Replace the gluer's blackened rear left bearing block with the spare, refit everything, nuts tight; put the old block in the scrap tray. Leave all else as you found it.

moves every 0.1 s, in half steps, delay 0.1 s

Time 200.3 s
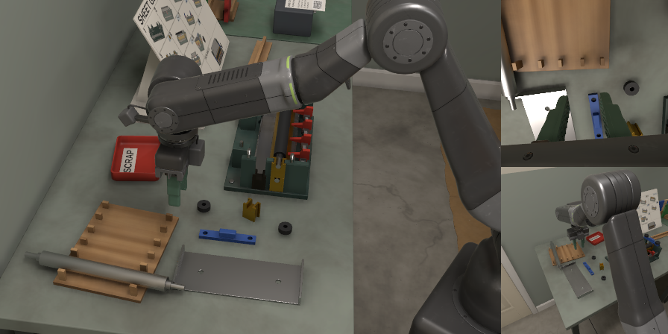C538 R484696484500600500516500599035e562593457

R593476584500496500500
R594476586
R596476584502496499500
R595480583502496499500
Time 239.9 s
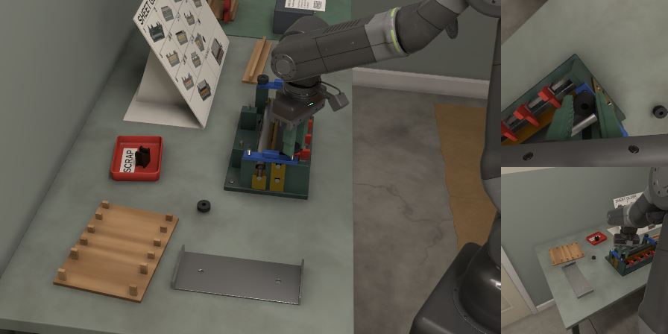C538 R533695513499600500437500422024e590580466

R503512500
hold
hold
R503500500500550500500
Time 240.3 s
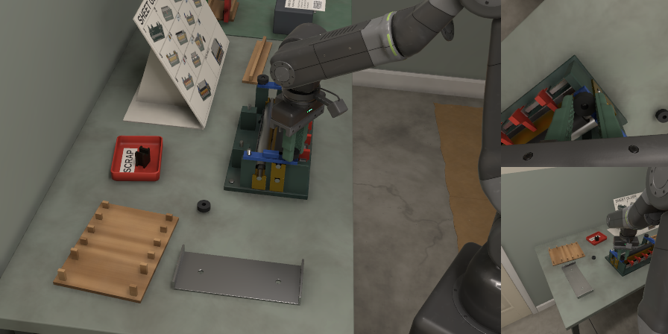C538 R533697513499600500437500422024e589580467

R503500500500600500500
R503500500500622500500
R503500500500622500500
R503500500500622500500
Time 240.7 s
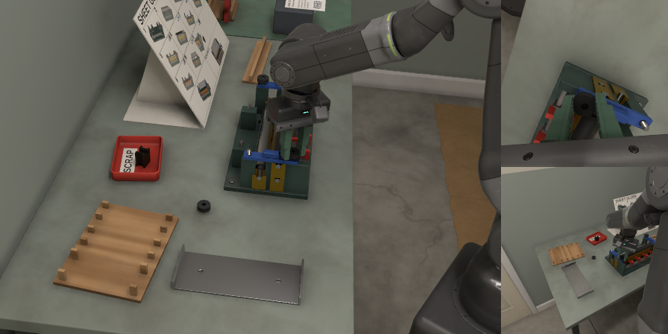C538 R533697513500600500400500491024e589580467

R503500500498622501500
R504500502498622501500
R504500502498622501500
R504500502498622501500
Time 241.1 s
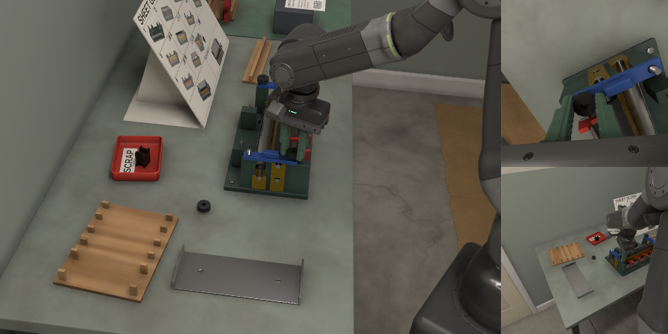C538 R533697513500600500423500564024e589580467

R504500502498622501500
R504500499498622501500
R504500499498622501500
R504500499498624501500
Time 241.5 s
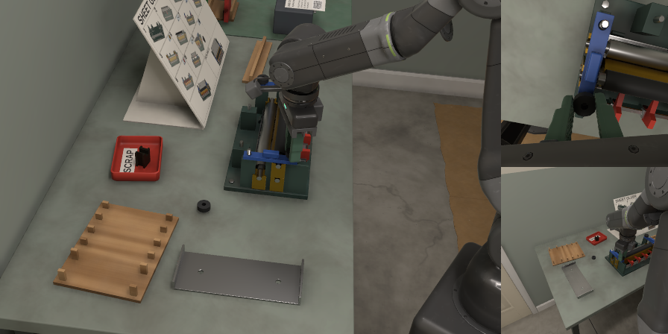C538 R533697513500600500502500600024e589580467

R504500499498624501500
R504500499498622501500
R504500499498622501500
R504500499498622501500
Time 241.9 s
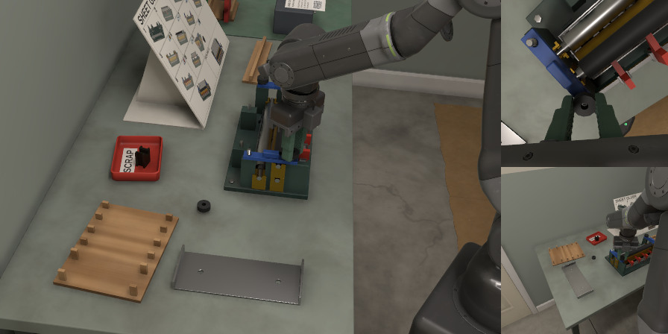C538 R533697513500600500580500560024e589580467

R504500499500622503500
R504500499500622503500
R504500499498622501500
R504500499498622501500
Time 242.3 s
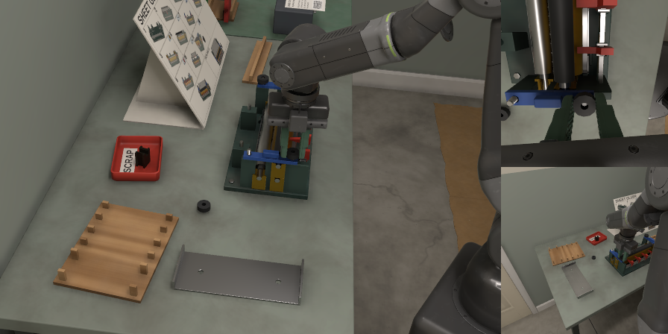C538 R533697513500600501597500476024e589581467

R503500497500622503500
R502500499500622503500
R502500499500622503500
R502500499500622503500
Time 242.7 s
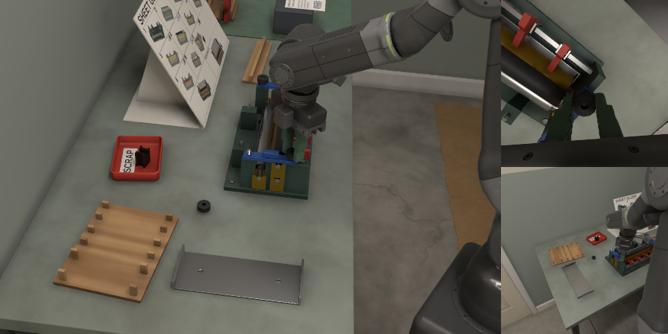C538 R533697513501600500542500409024e589581467

R503500500500614503510
R503500500500574503505
hold
hold
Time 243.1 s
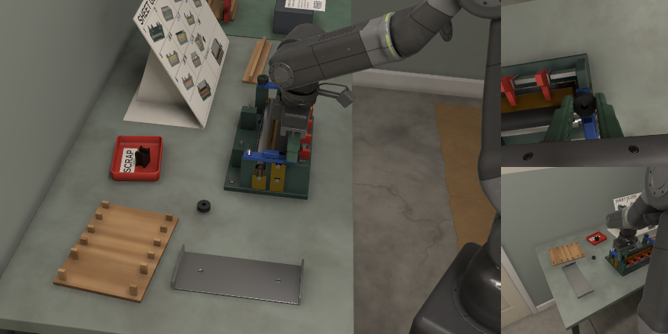C538 R533697513500600500477500403034e589581467

hold
hold
R503498500501492502500
R503498500501450502500
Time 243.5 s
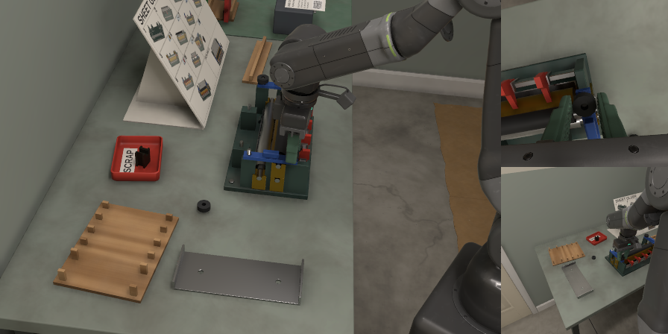C538 R533697513500600500478500403029e589580467

R502500499500406500500
R503500500500384500500
R501498502502378499500
R503498500502378499500
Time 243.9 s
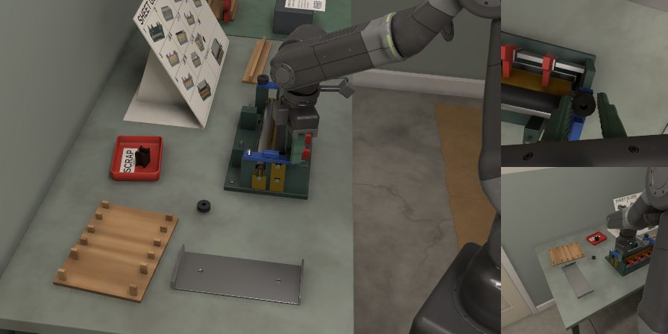C538 R533698513499600500543500410029e589580467

R502500499500378500500
R503500500500378500500
R504498502500378500500
R503498500502378499500
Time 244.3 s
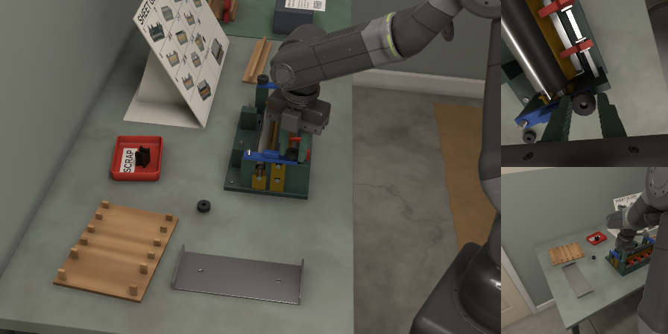C538 R533697513499600500597501478029e589580467

R503498500502378499500
R503500500500378500500
R503500500500378500500
R501498502500378500500
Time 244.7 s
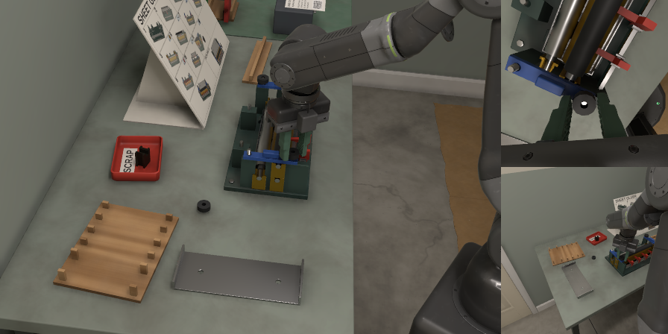C538 R533697513499600500578500562029e589580467

R503498500502378499500
R503498500502378499500
R503500500500378500500
R503500500500378500500
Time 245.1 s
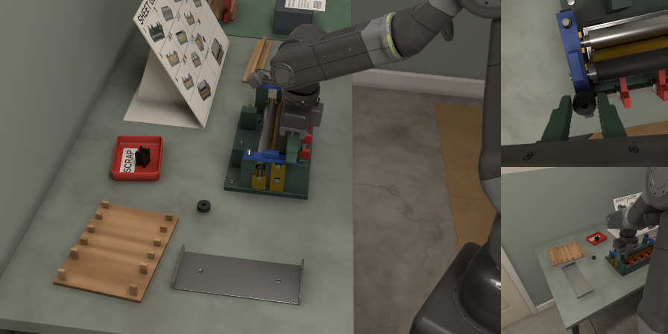C538 R533697513500600500500500600029e589580467

R503500500500378500500
R503498500501378502500
R503498500501378502500
R503498500502378499500
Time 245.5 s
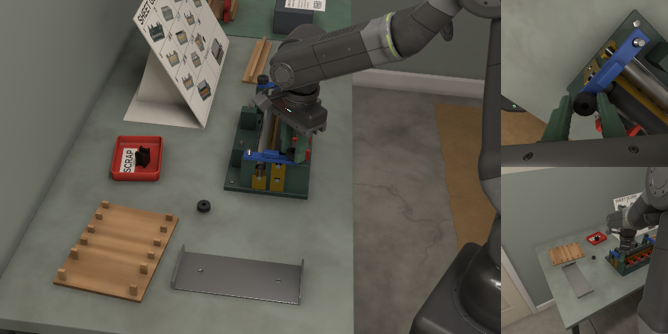C538 R533697513499600500415499553029e589580467

R503498500502378499500
R503498500500378500500
R503498500500378500500
R501500502501378502500
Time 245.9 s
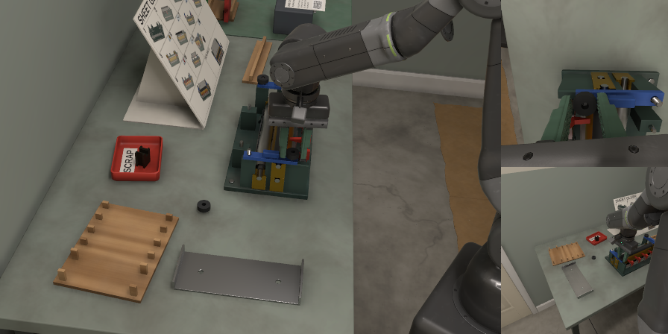C538 R533697513500600500402500478029e589580467

R503500500501386502486
R503500500500428500500
R503498500500472500500
hold
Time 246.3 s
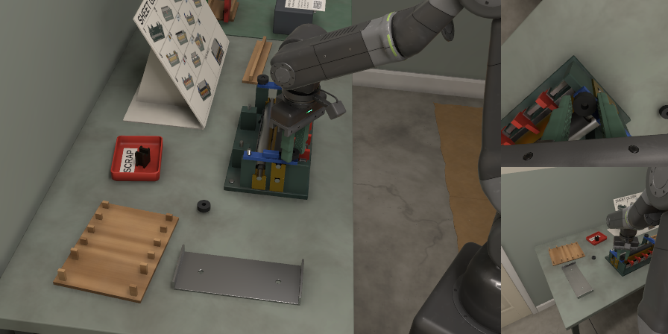C538 R533697513500600500436500423029e589580467

hold
hold
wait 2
R503498500500550500500
R503500500500600500500
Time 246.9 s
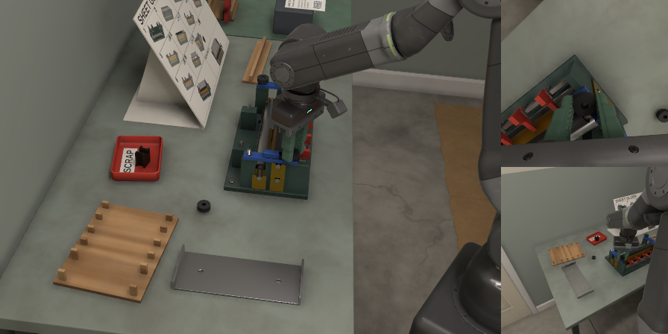C538 R533697513500600500427500432026e589580467

R503500500500620500500
R503500500498622501500
R503500500498622501500
R503500500498622501500
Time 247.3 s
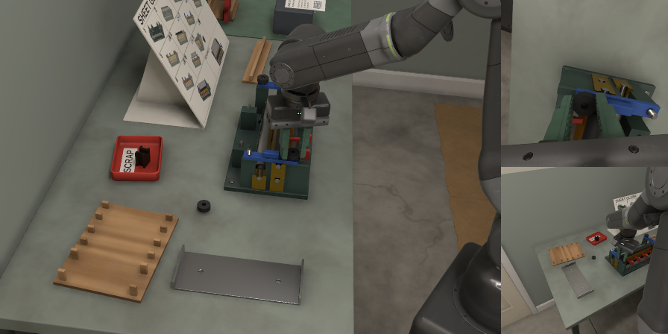C538 R533697513500600500401500514026e589580467

R503500500498622501500
R503500500498622501500
R503500500498622501500
R503498500500622503500
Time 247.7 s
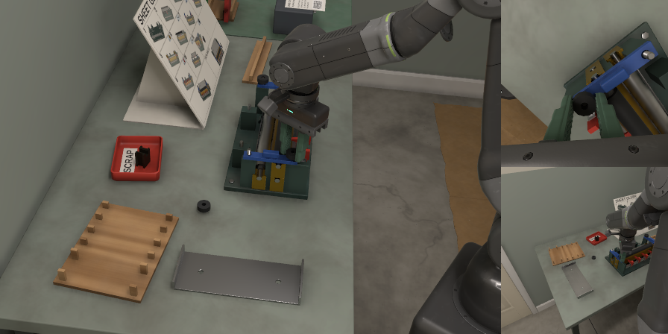C538 R533697513500600500439500580026e589581467

R503498500500622503500
R503498500498622501500
R503498500498622501500
R504500499498622501500
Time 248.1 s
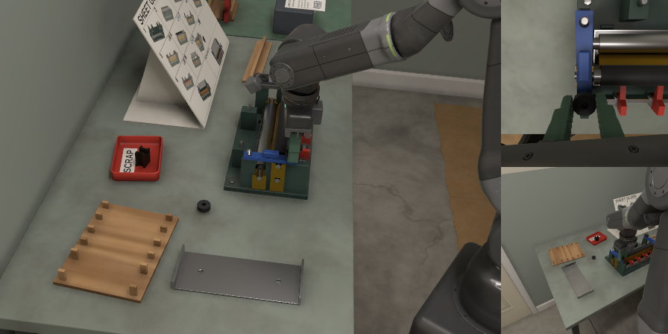C538 R533697513500600500524500597026e589581467

R504500499498624501500
R504500499498624501500
R504500499498622501500
R504500499498622501500
